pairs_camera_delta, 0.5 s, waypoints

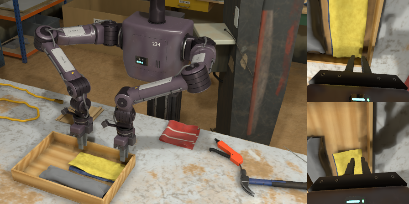R -309 187 1662, -5 87 49, 37 -44 82, 20. L -123 231 1603, -6 87 49, 37 -43 82, 20. Base. Camera 1114, 3 -85 -53

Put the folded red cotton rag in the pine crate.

R: position x=+20 y=-44 z=-54 rotation rx=-0.5 ry=+1.8 rz=-3.0 grip=+10 | L: position x=+4 y=-47 z=-48 rotation rx=+2.1 ry=-1.2 rz=+2.7 grip=+10 | base forward=+0 left=+0 turn_left=+0.0
